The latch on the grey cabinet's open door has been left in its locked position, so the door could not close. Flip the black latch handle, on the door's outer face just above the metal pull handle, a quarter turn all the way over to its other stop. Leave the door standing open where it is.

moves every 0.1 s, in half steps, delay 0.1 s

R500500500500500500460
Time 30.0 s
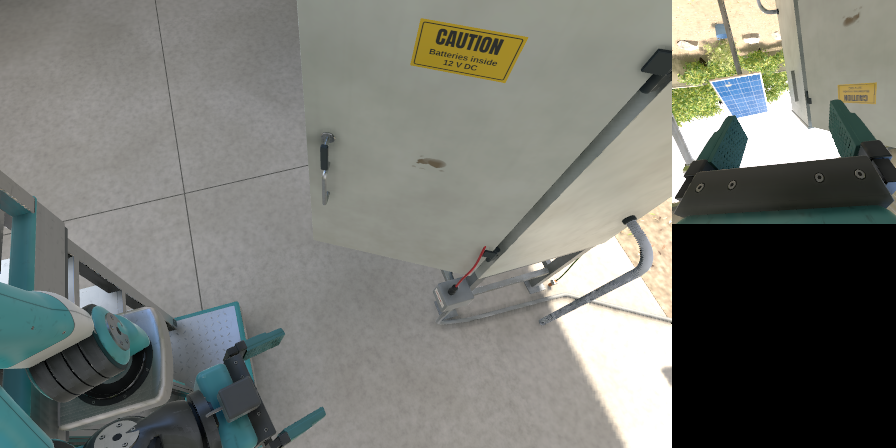C563 R494635271581536546450500587094e415570277

R501500502498498501460
R502502508496492499460
R504506515491482496481
R507510525484472494500
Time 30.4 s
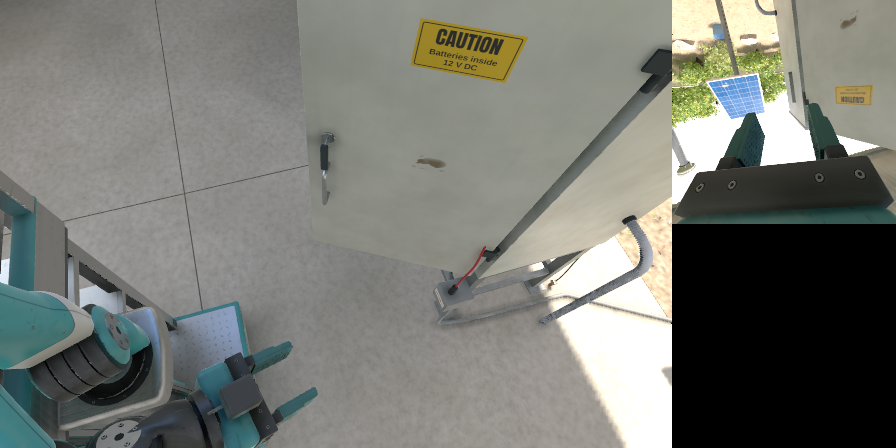C563 R495635272580536547449502586051e415570277

R511514539476462488500
R512518551472452483500
R515524560468442476500
R514528567467440470500
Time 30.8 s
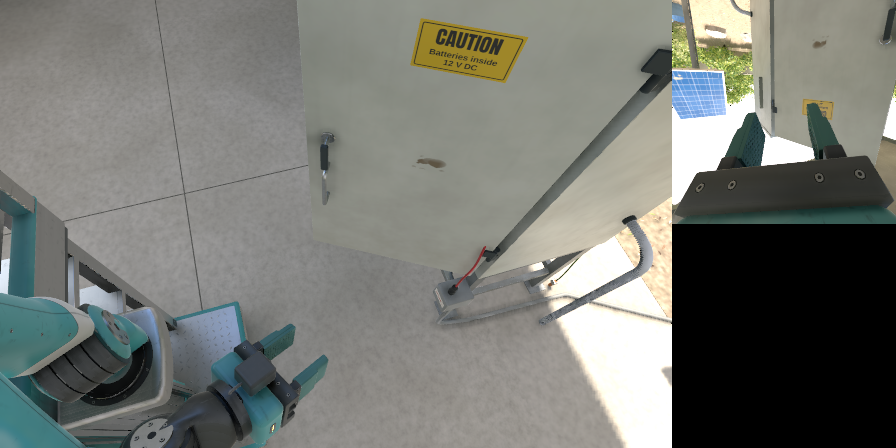C563 R497638279569539561429518568050e420571272

R515534575469440463500
R512536582472442458500
R512542590472442452500
R511546599472444445500
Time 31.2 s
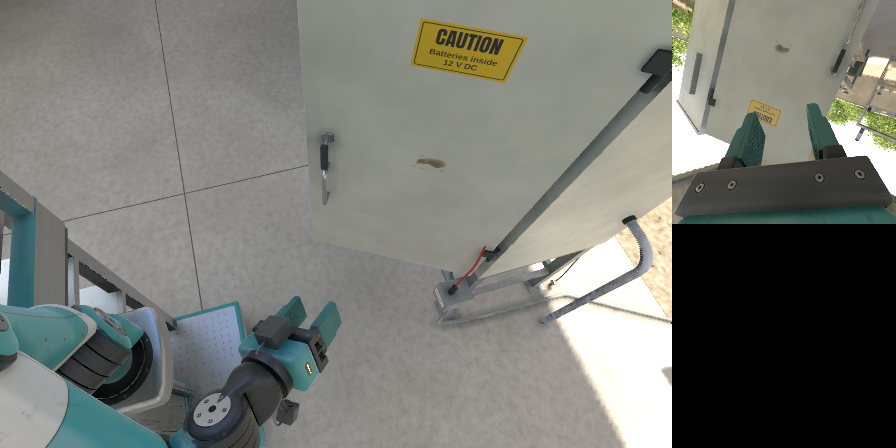C563 R500645296547539579418553522050e432574266

R506550604475448440500
R502554612477452434500
R499556610479456431500
R496560611478460427500
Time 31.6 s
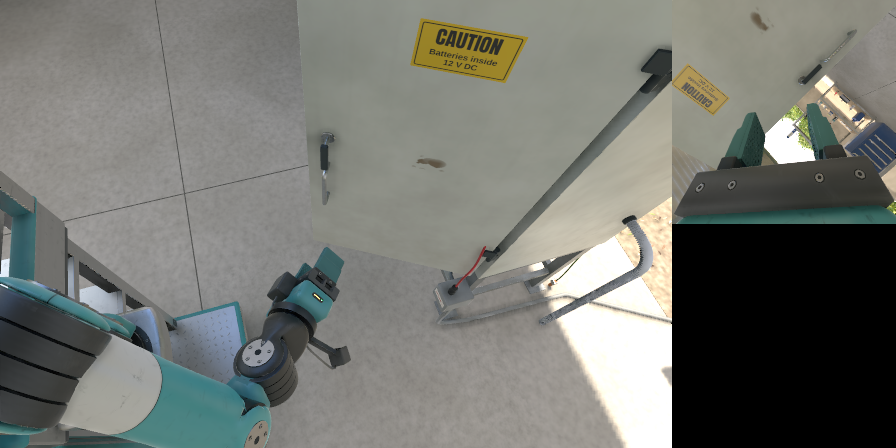C563 R501656318533537587448584484050e447579268

R490560607475466426500
R486562606474470422500
R485560602473474418500
R486562599473476416500
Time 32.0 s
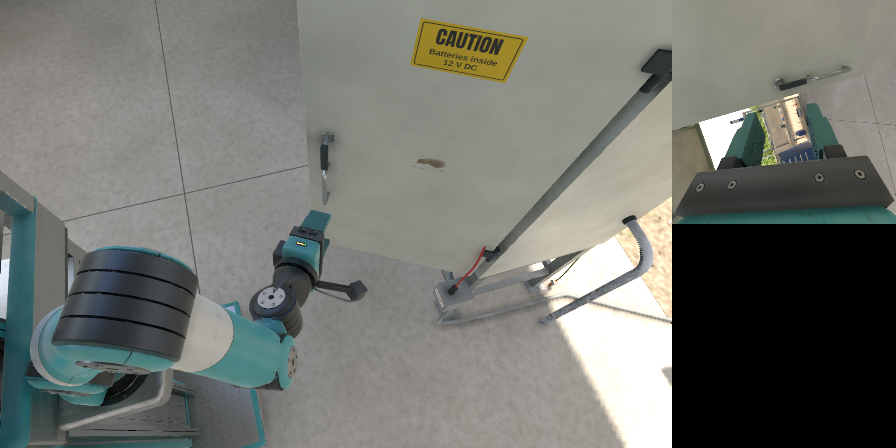C563 R499668340530535589503593462050e462586278

R486560593471478417500
R487558587471480417500
R487554587471484417500
R491550581472486421500
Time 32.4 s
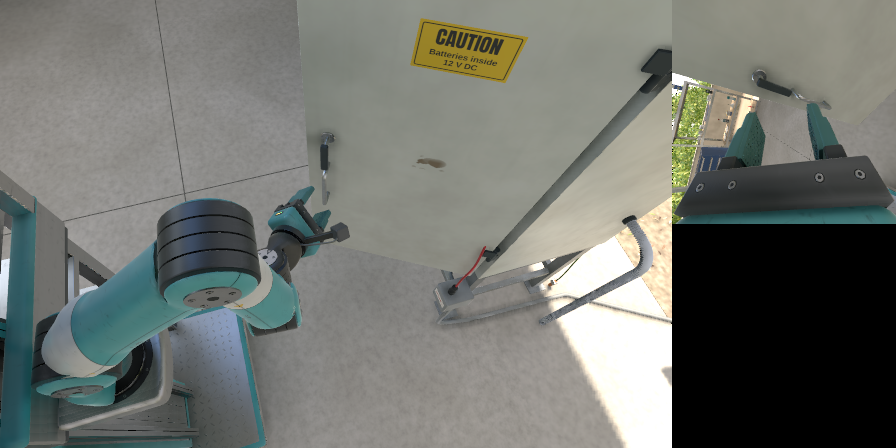C563 R496679357536533587553569452050e473596295

R493546579475488426500
R495540570480490437500
R494534560484494448500
R495526551488496458500
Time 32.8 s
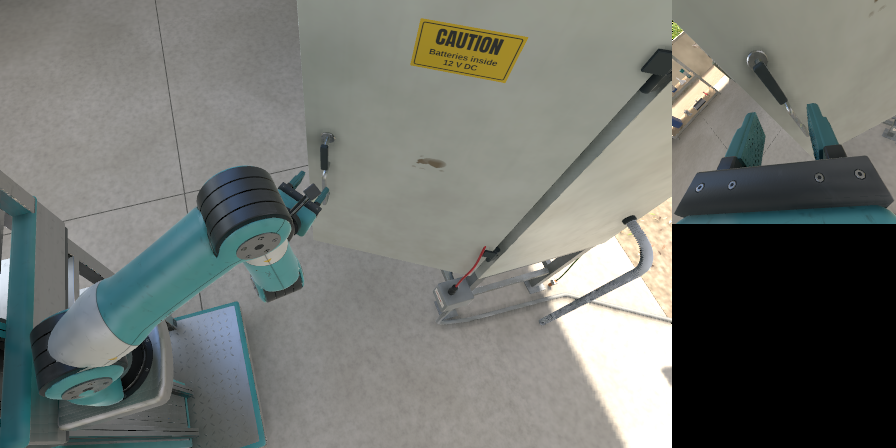C563 R495690375544527585584520450050e478609313

R498518536491496469500
R498512523495498481500
R497506513497498490500
hold
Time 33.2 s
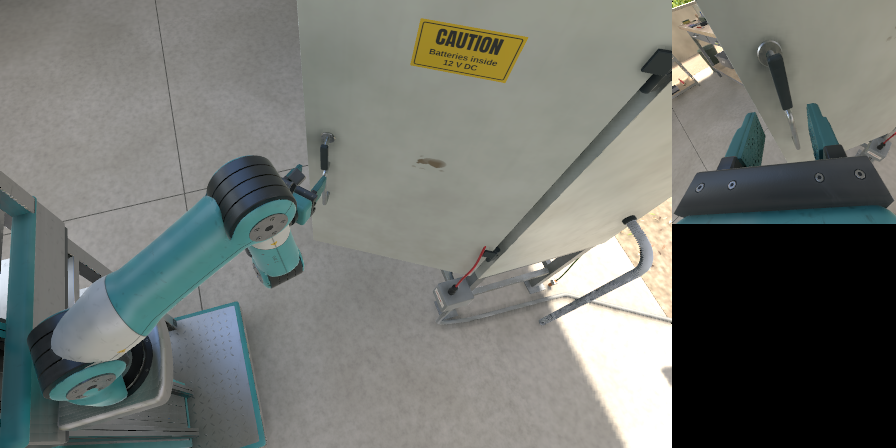C563 R494693382547523585587501451050e478617322

R500500500500500500500
hold
hold
R506500507
R513502515
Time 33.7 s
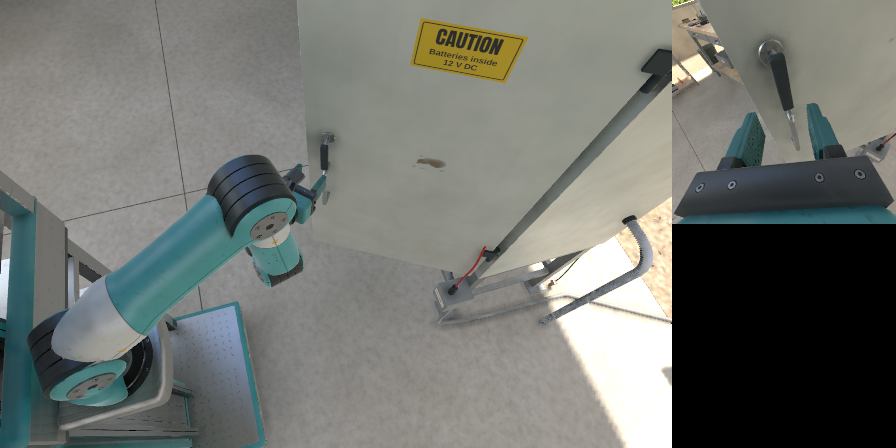C563 R494693382547523585587500451050e478618323

R519506530
R526510543
R532510549
R531512545
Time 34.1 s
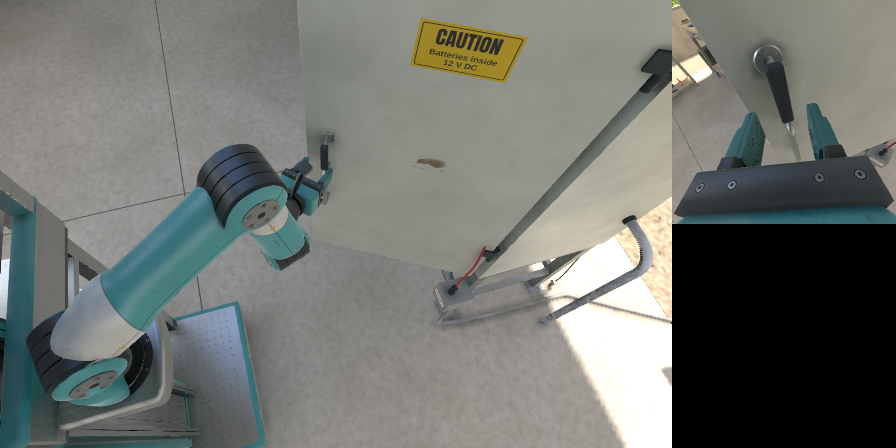C563 R498695389547522585588500452050e475616326

R522510535
R513506523
R508502512
hold
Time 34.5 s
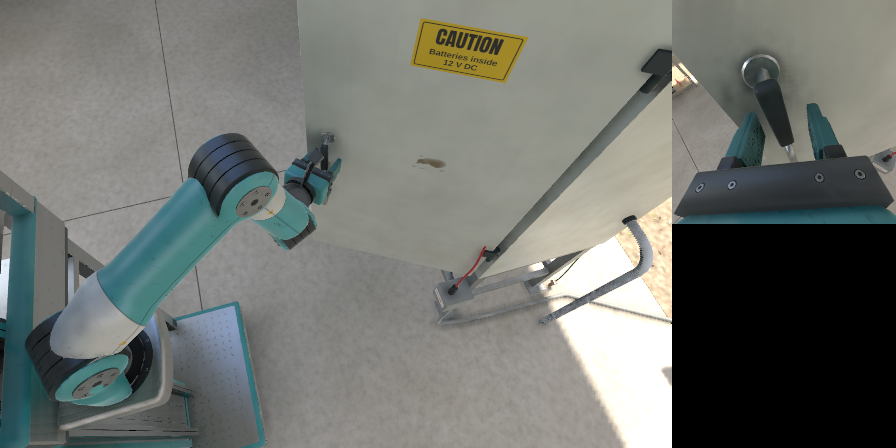C563 R503696396547523585587500451050e472615330

hold
hold
R498500501500502500460
R498500501500500500460
R500500500500500500460
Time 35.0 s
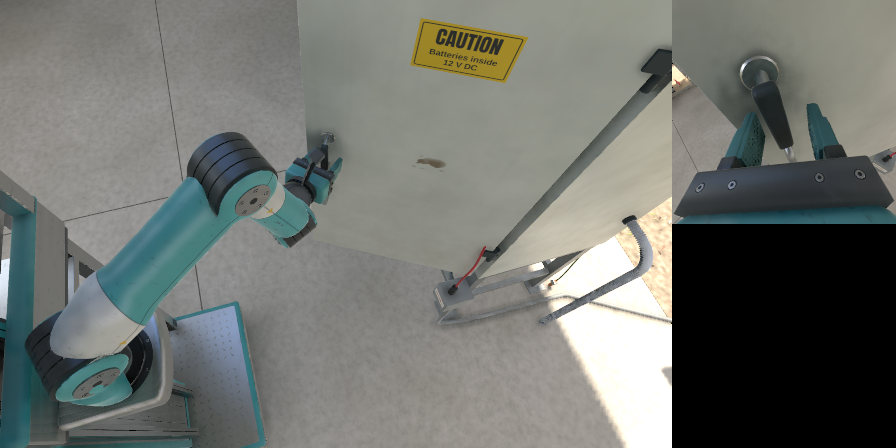C563 R503696396547523585587500451050e471615330

R501500498500500500475
hold
R501500498501502504500
R500502500502502508500
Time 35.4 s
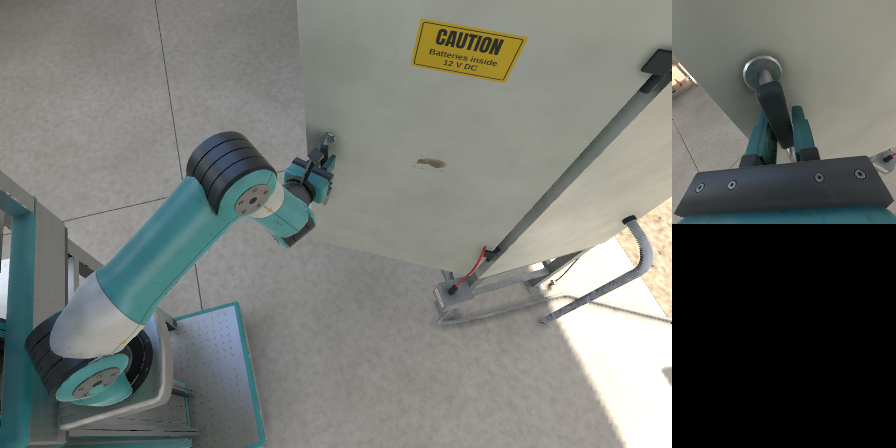C563 R502696396547523585587500452020e471615330

R494502502505502519500
R488500503510502535500
R480498503514500550500
R476496504515500560500
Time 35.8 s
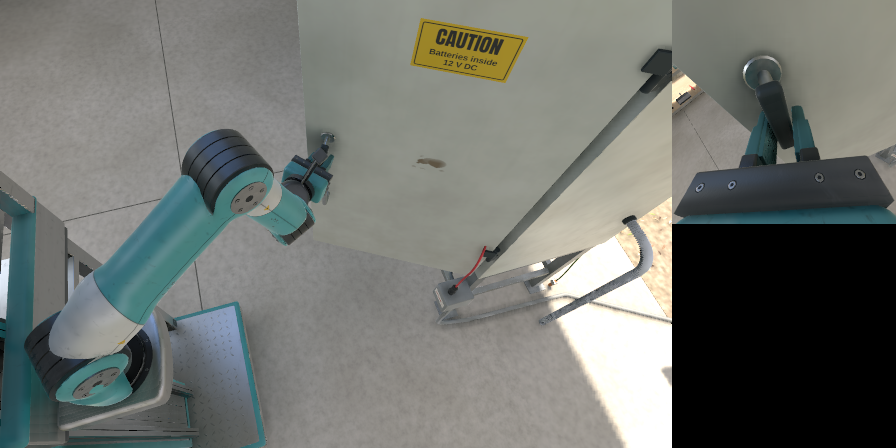C563 R500696397543526586586516452020e470614330

R474492505517500568500
R472486506518502574500
R472482506519502578500
R474478503520500580500
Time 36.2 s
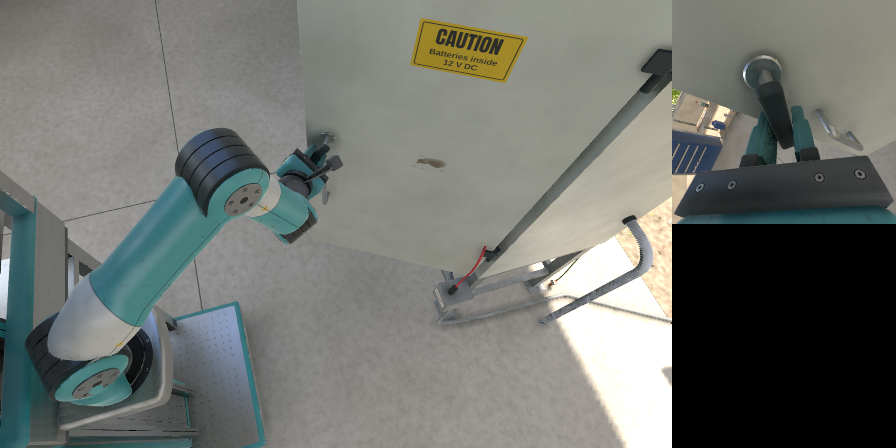C563 R495694398529533590568559456020e470610328

R478476502519500576500
R482472503519500576500
R486472502517500570500
R490474501515500560500
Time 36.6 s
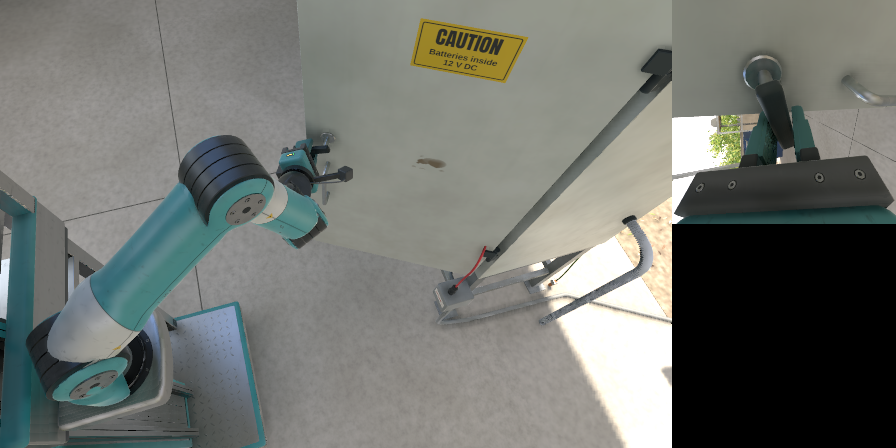C563 R491690399514532594533588465020e472609324

R494478500512500551500
R496482501509500539500
R498486501507500527500
R500490500505500517500
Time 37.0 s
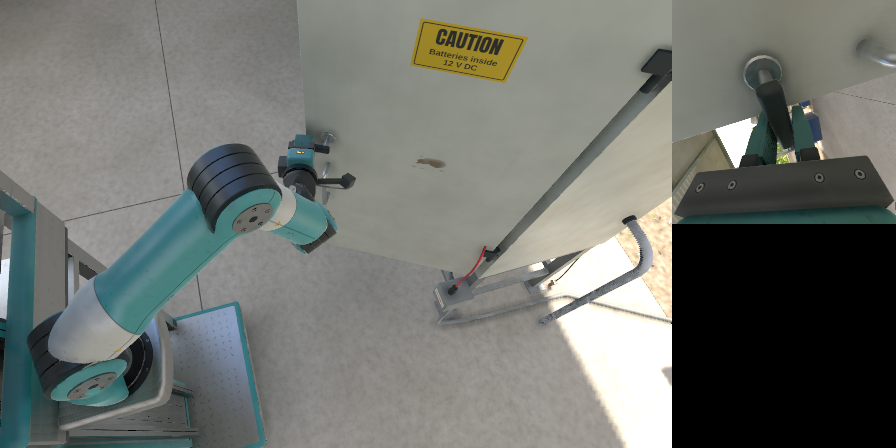C563 R490685400502526597497597474020e474610322

R500494500502500508500
R500496500502500506500
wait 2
R500500500500500500500
hold
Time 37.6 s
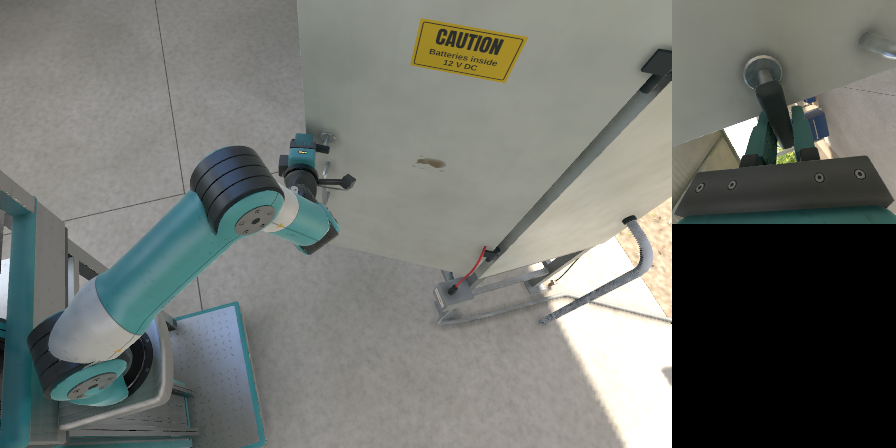C563 R490685400501525597494597475020e475611322

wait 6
R500498500501500502530
hold
R499498498
R499500498498500501500
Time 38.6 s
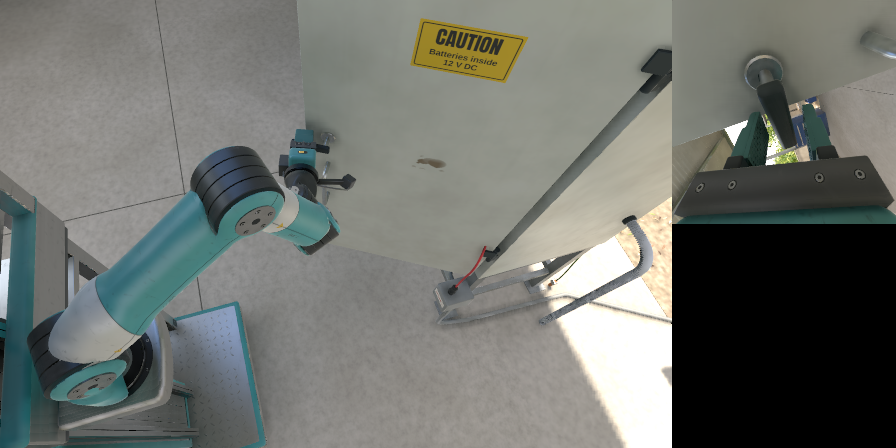C563 R490685400501524597493597476050e475611322

R500498494
R499496488
R499494473
R498490461
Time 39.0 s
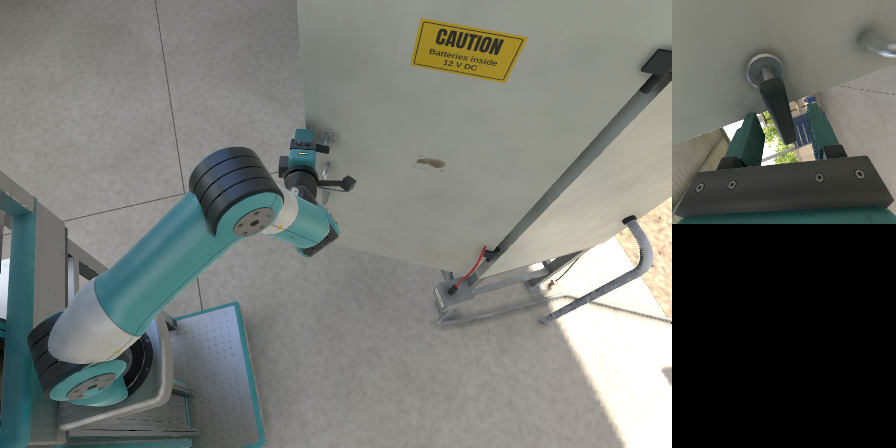C563 R490684398501525597493597475050e475610321

R500486446
R499482438
R500484434
R500484440
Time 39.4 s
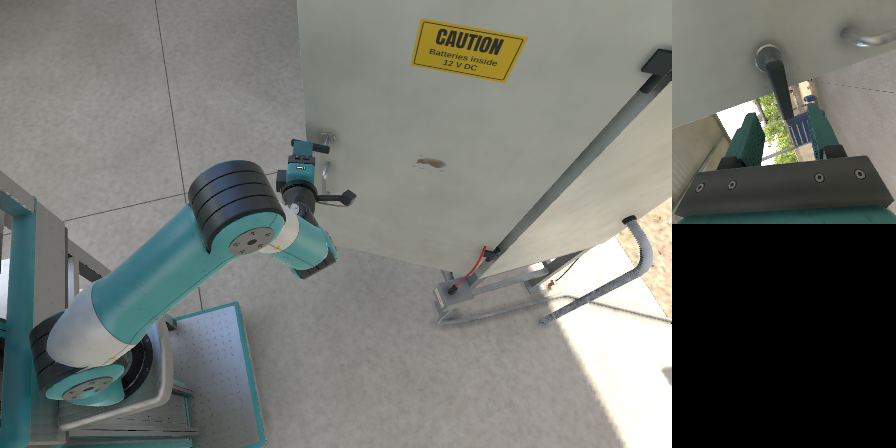C563 R489681386501525597493597475050e476607314

R500488454
R498492469
R499496488
hold
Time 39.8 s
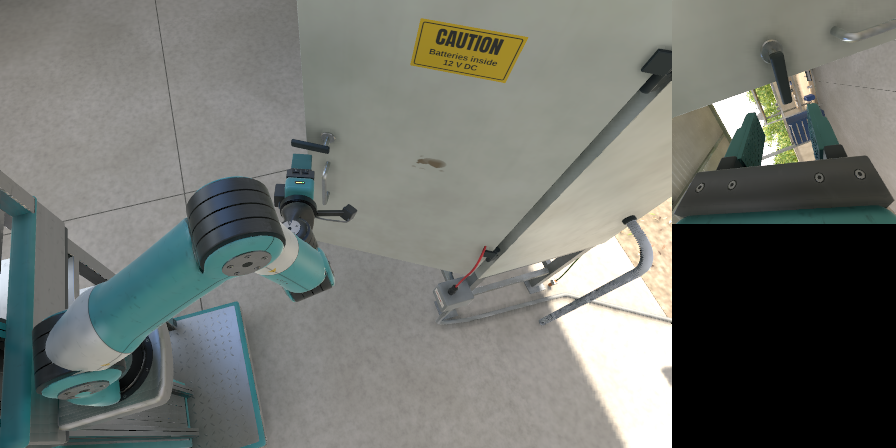C563 R489679378501525597493597475050e477604306

hold
hold
hold
hold
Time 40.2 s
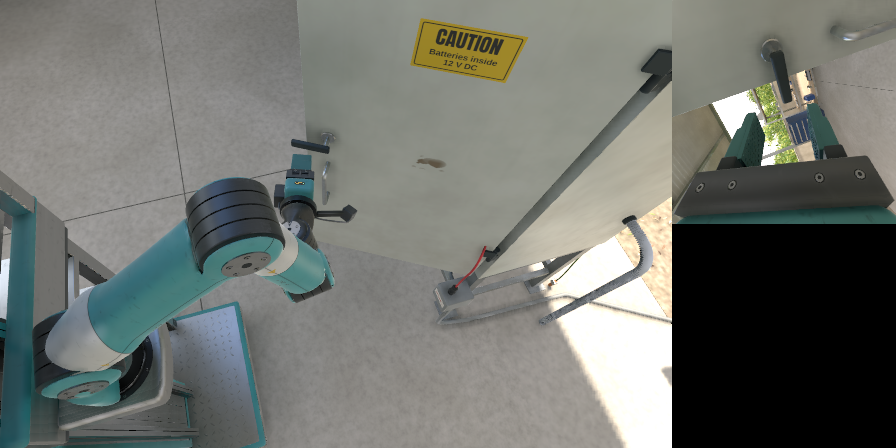C563 R489679378501525597493597475050e477604306

hold
hold
hold
hold
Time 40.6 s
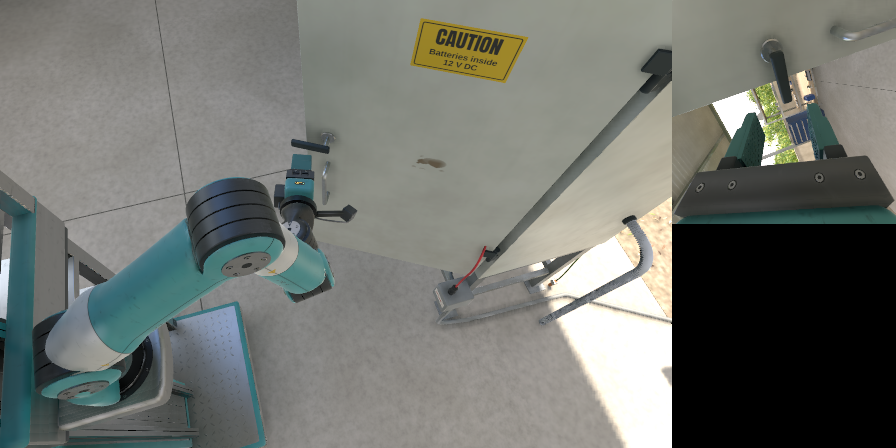C563 R489679378501525597493597475050e477604306

done
